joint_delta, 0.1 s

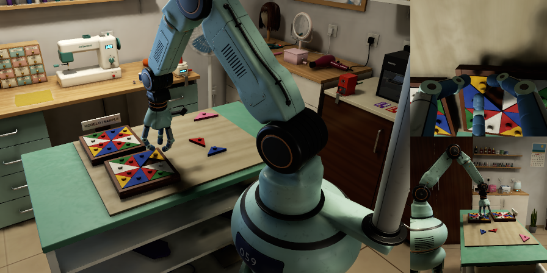R joints 88 33 111 9 29 -139, -6 -502 74, -2 -12 -99, 73 68 -10, 29, tips 0 -22 147, 20 12 146, -19 12 146. Torso joints 301. Base. Camera 592 374 672, -60 -65 -48, -73 68 -1

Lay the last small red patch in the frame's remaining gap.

R554506480494537544501t500500500i500500500m499500500 B500500500
